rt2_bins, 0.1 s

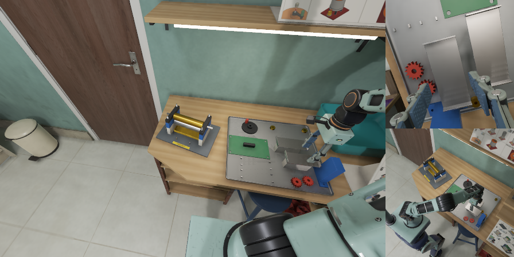R 429 -298 144, 1 -1 -100, 100 -2 1, 63. Base. Camera -4 146 737, 63 9 -77, 14 -99 0

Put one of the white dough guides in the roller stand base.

0 128 128 121 128 130 126 138 128 128 128
